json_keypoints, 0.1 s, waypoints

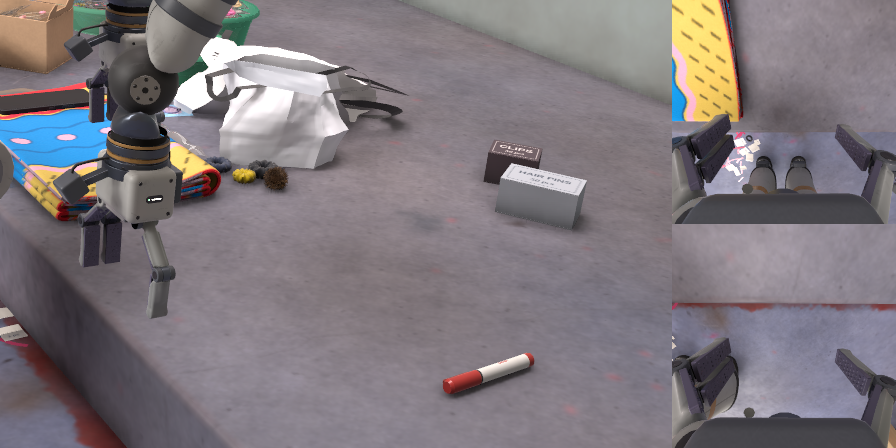R 258 -312 114, -5 0 -100, 0 -100 0, 120. L 406 -16 164, 0 0 -100, 0 -100 0, 120. Camera -227 -1253 682, 57 71 -41, 80 -59 10
{"right": {"points": [264.6, -311.9, 234.2, 258.5, -241.8, 114.4, 258.4, -381.7, 114.3]}, "left": {"points": [406.8, -15.7, 283.8, 406.4, -85.6, 163.7, 406.2, 54.4, 163.8]}}

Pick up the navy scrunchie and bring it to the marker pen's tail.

{"right": {"points": [266.2, -311.3, 224.5, 260.1, -241.2, 104.7, 260.1, -381.2, 104.6]}, "left": {"points": [406.2, -15.4, 269.8, 406.4, -85.4, 149.8, 406.3, 54.6, 149.8]}}
